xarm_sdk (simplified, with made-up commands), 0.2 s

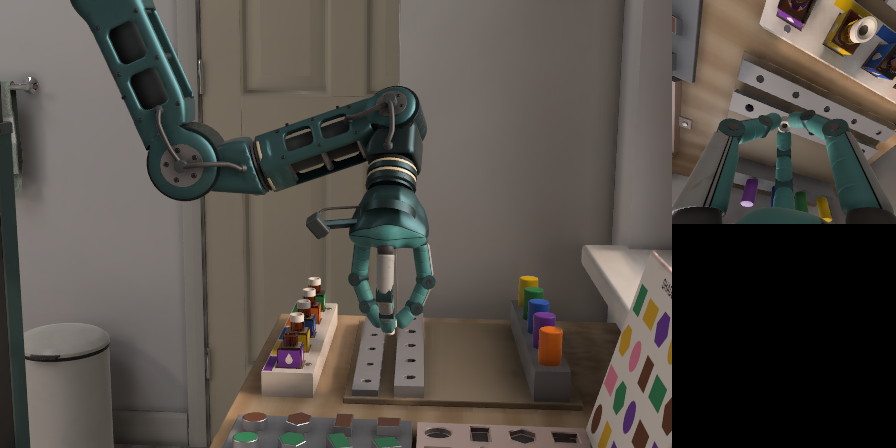R 455 -60 79, 0 0 -100, 10 99 0, 11, tips 0 -13 152, 12 7 152, -13 7 152. Base. Camera 471 -1232 422, -7 98 -19, 100 7 0
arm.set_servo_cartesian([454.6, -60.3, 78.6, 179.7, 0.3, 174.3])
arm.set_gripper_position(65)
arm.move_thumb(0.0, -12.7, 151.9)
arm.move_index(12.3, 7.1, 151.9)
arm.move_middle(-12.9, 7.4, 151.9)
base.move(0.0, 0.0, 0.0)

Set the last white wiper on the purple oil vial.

arm.set_servo_cartesian([414.9, -73.4, 90.5, 180.0, 0.3, 183.8])
arm.set_gripper_position(0)
arm.move_thumb(0.0, -3.2, 146.9)
arm.move_index(-0.6, -0.3, 144.0)
arm.move_middle(0.2, 0.0, 144.7)
base.move(-0.2, 0.0, 0.0)
